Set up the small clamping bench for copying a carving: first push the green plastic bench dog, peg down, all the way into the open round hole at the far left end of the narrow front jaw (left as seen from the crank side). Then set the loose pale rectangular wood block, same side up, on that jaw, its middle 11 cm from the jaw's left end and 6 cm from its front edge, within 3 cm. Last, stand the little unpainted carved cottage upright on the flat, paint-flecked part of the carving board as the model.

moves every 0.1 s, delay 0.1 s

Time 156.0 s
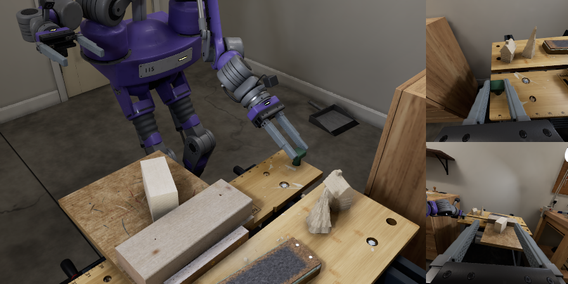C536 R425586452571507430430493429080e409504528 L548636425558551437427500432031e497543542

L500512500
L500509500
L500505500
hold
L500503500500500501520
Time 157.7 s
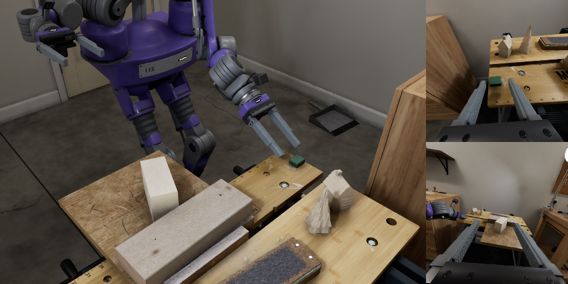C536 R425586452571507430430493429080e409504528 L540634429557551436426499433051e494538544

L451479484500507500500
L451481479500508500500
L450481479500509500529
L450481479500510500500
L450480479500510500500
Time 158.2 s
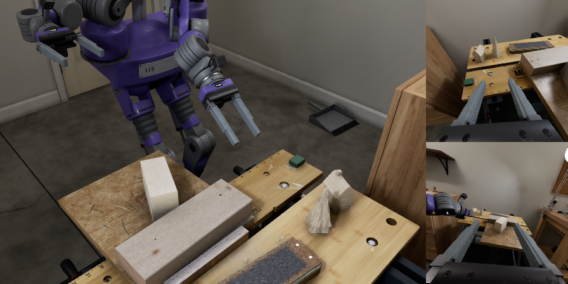C536 R425586452571507430430493429080e409504528 L511620421547552428416499445052e483530548

L450481479500510500500
L450482478500511500500
L450483477500510500500
L451485476500509500500
L453490473499508500500
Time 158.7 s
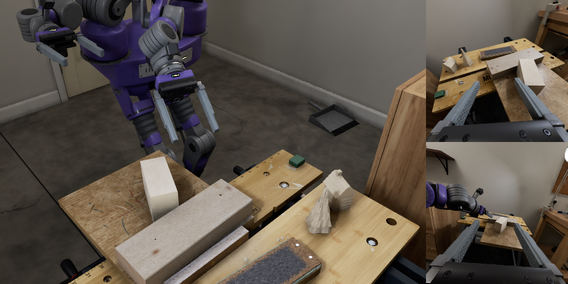C536 R425586452571507430430493429080e409504528 L486611410534552422408500460080e477530548

L458495471499506500500
L474505474500504500500
L490512480
L500510489
L501503497499501500500
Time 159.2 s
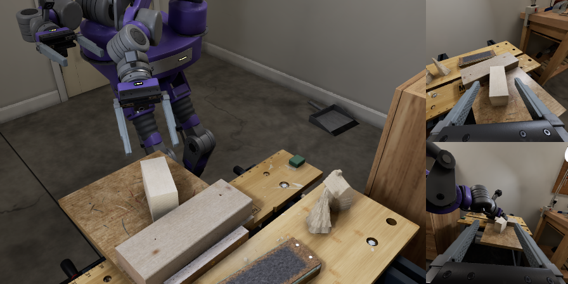C536 R425586452571507430430494429080e409504528 L468611396527552419405500469080e470540541

L501500500
hold
hold
hold
L503510492
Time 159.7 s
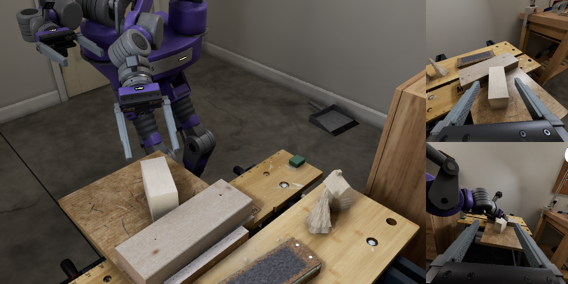C536 R425586452571507430430493429080e409504528 L469612396526551418405499470080e471541540

L505520484
L507527478
L507528477
L506523481
L504516487
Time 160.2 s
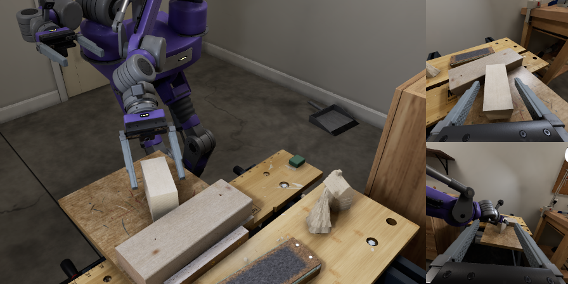C536 R425586452571507430430493429080e409504528 L472625385526551418405499469080e470558532

L502508494
hold
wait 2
L500500500
L500500500501500499460
L500500500501500499460
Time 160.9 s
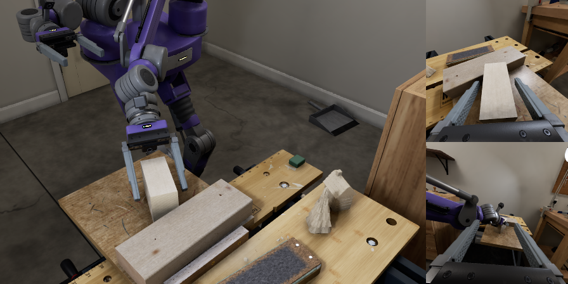C536 R425586452571507430430493429080e409504528 L473627384526552418405500469079e470561531

L499500500500500500460
L500500500500500501460
L500500500500500500460
L500500500500500500490
L500492500500500500490
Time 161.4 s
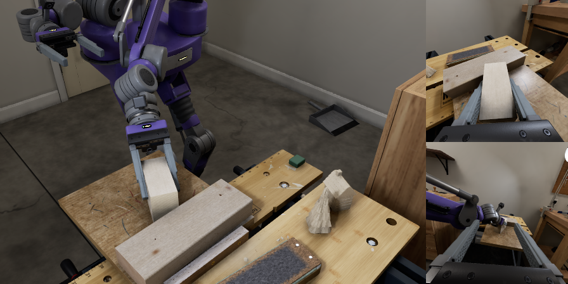C536 R425586452571507430430493429080e409504528 L473627384526552419405500470050e470561531

L500479500500500500490
L504466502500499500500
L511457505499497500500
L524459509499496500500
L538471514500494500500
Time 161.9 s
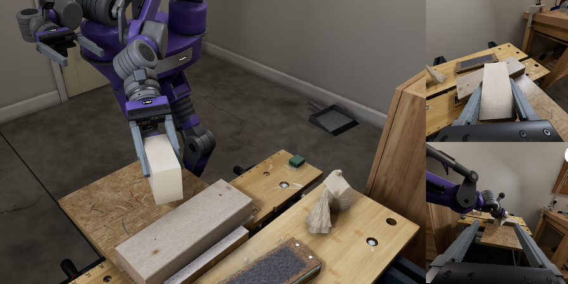C536 R425586452571507430430494429080e409504528 L478609386529551419406500466050e473550535

L547485518500493500500
L551495520500492500500
L552499520500491500500
L553499520500491500500
L552499520500491500500
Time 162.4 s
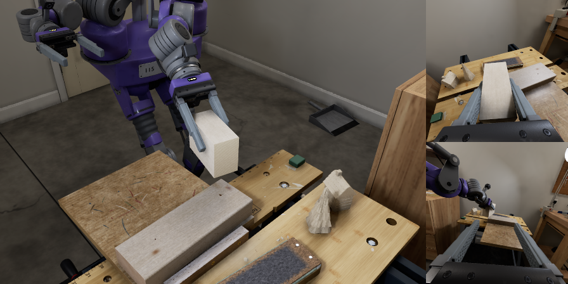C536 R425586452571507430430493429080e409504528 L505605396541552425412500452050e482540541

L552500521500491500500
L550506520500491500500
L546516519500492499500
L536529514500494499500
L522541509500496500500
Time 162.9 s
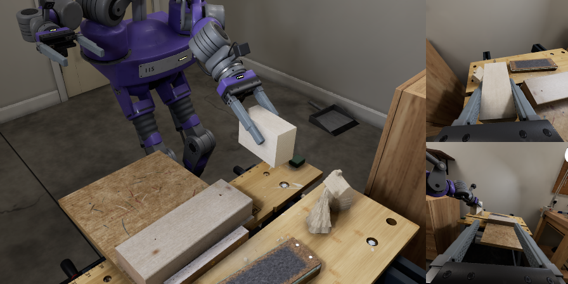C536 R425586452571507430430493429080e409504528 L531612406552551431420500440050e490539543

L510542504
L503534501
L500522501
L499509501
hold
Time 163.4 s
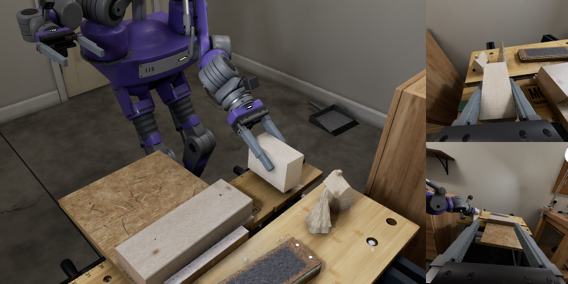C536 R425586452571507430430493429080e409504528 L534628407553551432421500439050e491547538

hold
hold
L500504500
L500508500
L500508500
L500506500
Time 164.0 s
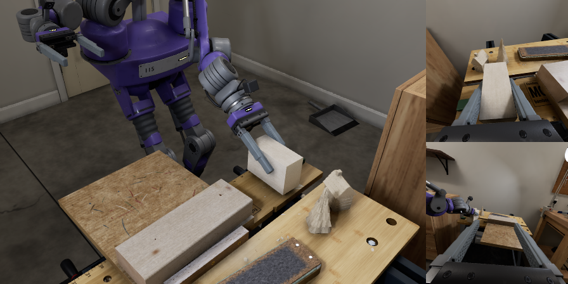C536 R425586452571507430430493429080e409504528 L533630407552551432421500439050e491548537

L500503500
L500501500500500500526
hold
hold
hold
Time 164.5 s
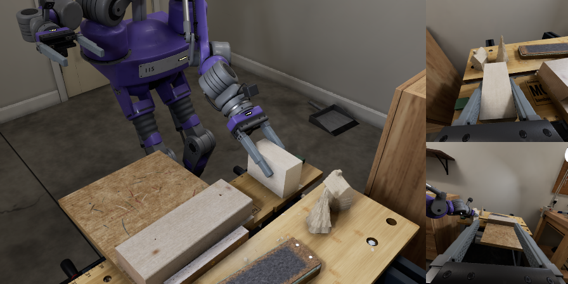C536 R425586452571507430430493429080e409504528 L533631407552551432421500439059e491549537

hold
hold
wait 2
L495490507
L490479513500501500500
L489472516498501499500
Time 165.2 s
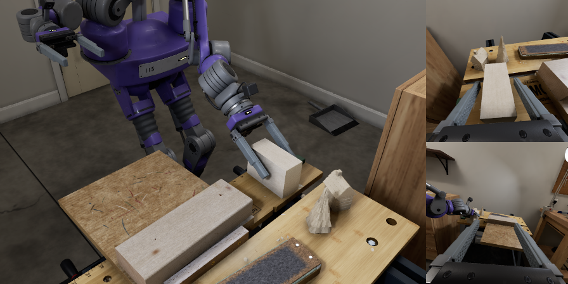C536 R425586452571507430430493429080e409504528 L532628409552551432421500439076e490544540

L494470516495501497500
L504474510490501495500
L513480503486501493500
L518486498485503492500
L519490495486505492500
